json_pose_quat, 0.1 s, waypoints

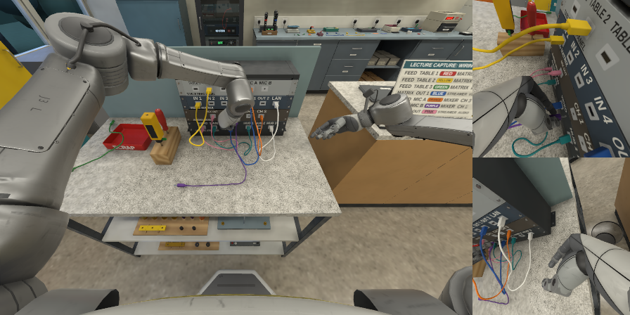R 623 -323 997, -31 85 -43, 81 0 -59, 14, tips 15 29 134, 16 72 136, 7 47 80, -11 43 71. L 728 5 991, 62 -39 -68, 0 -87 50, 1, tips 16 -36 135, 18 -58 136, 7 -49 67, -11 -47 60. Base. Head 0 48. Camera 136 -3 1410, 67 0 -75, 0 -100 0
{"right": {"position": [0.623, -0.323, 0.997], "rotation": [0.517, -0.694, -0.482, -0.135], "gripper": 0.014, "thumb": [0.015, 0.029, 0.134], "index": [0.016, 0.072, 0.136], "middle": [0.007, 0.047, 0.080], "ring": [-0.011, 0.043, 0.071]}, "left": {"position": [0.728, 0.005, 0.991], "rotation": [0.243, 0.913, 0.084, 0.315], "gripper": 0.001, "thumb": [0.016, -0.036, 0.135], "index": [0.018, -0.058, 0.136], "middle": [0.007, -0.049, 0.067], "ring": [-0.011, -0.047, 0.060]}, "base": [0.000, 0.000, 0.000], "head": [0.001, 0.836]}

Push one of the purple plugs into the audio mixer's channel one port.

{"right": {"gripper": 0.015, "index": [0.016, 0.072, 0.135], "middle": [0.007, 0.047, 0.079], "ring": [-0.011, 0.043, 0.070]}, "left": {"position": [0.727, 0.004, 0.991], "gripper": 0.000, "thumb": [0.022, -0.052, 0.130], "index": [0.021, -0.042, 0.129], "middle": [0.007, -0.049, 0.068], "ring": [-0.011, -0.047, 0.059]}, "base": [0.000, -0.001, 0.000], "head": [0.001, 0.833]}
